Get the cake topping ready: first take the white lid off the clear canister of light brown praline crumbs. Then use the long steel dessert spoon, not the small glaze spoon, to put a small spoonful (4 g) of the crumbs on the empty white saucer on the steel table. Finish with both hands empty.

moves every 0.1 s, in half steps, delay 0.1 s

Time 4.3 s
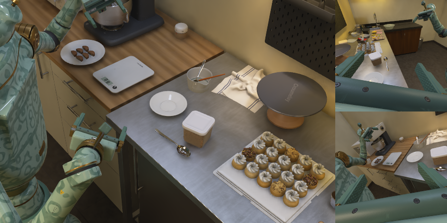C543 R458715473512521597595525483110e407759402 L449712607549518415414529457110e381759637

hold
R500506500e495496487 L500506500
R500520500e488498468 L500520500e487510505
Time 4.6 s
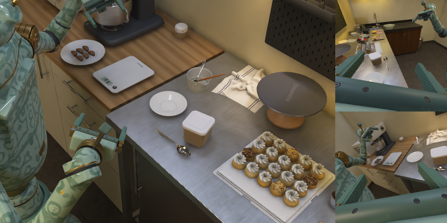C543 R458716474512521597595525483110e407758401 L450713607549518415414529457110e381760637

R501538498e485506458 L503536499e482522509
R501550498e485516461 L503548499e484534506
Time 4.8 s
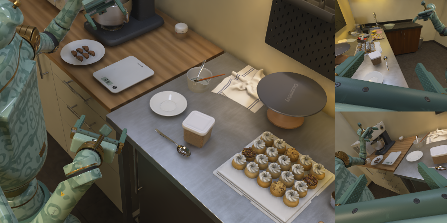C543 R458720473512522597595525483110e405759397 L450716607549519415414529457110e379762638

R501554498e485522466 L502554501e487542501
R500550500e489522471 L497550501e491542499
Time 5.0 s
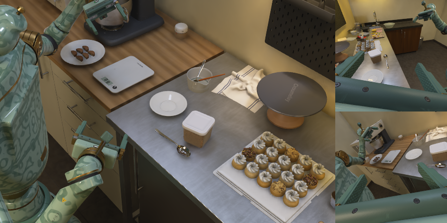C543 R458724473512522597595525483110e404760395 L450721607549519415414529457110e378764638

R497540501e494520474 L496540499e497540501
R496526499e501516477 L496526499e504534505
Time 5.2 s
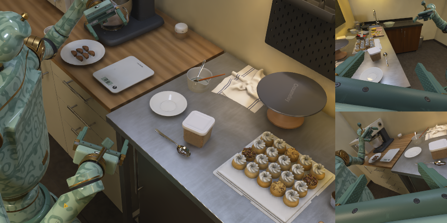C543 R458730473512522597595525483110e403763390 L450727607549519415414529457110e377771638

R496510499e500502483
hold
